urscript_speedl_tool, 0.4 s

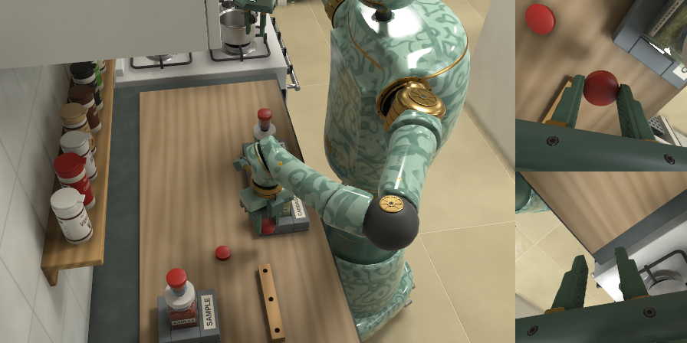R -8 795 1367, -1 100 0, -97 -1 26, 32. L 20 926 741, 0 100 0, 87 0 50, 37. Base. Camera 1037, 0 71 70, 100 0 0

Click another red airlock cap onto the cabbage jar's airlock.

speedl(in_tool([0.000, 0.000, 0.000, 0.00, 0.00, 0.00]), a=5) # right
rq_move(182) # right
speedl(in_tool([0.050, 0.056, -0.201, 0.00, 0.00, 0.00]), a=5) # left
rq_move(209) # left
set_base([0.000, 0.000, 0.000])
